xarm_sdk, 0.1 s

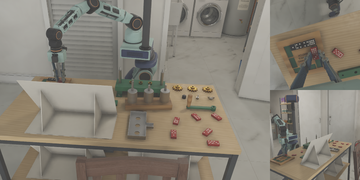R 402 531 60, 1 0 -100, -100 -10 -1, 26. Base. Camera -245 1795 794, 12 -85 -51, -99 -15 3
arm.set_servo_cartesian([401.5, 530.8, 59.8, -179.5, 0.1, -84.5])
arm.set_gripper_position(159)
base.move(0.0, 0.0, 0.0)

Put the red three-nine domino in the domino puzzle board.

arm.set_servo_cartesian([401.1, 530.4, 57.7, -179.4, 0.1, -84.8])
arm.set_gripper_position(0)
